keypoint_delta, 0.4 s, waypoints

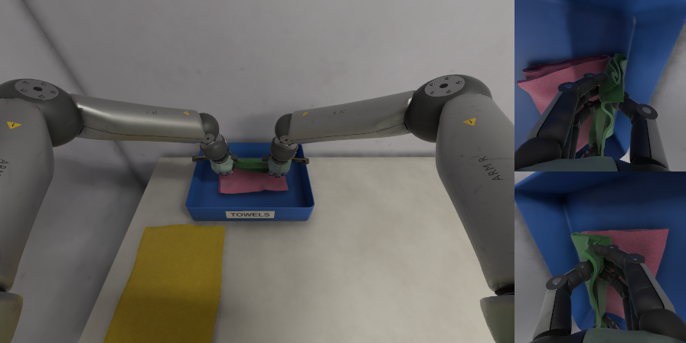R 76 593 553, 1 87 49, -3 49 -87, 6, tips 0 -12 144, 23 -1 144, 0 12 148, -23 2 146. L -118 594 559, 1 87 49, 3 -49 87, 7, tips 0 18 145, 23 2 146, 0 -7 147, -23 2 145. Base. Head 0 48. Camera 666, 0 75 67, 100 0 0

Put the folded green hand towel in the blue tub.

R501522465499499502500494513t500509496i500499500m500491496r500494498 L500521467500500500500494512t500487495i500505498m500509496r500504499 B500500500
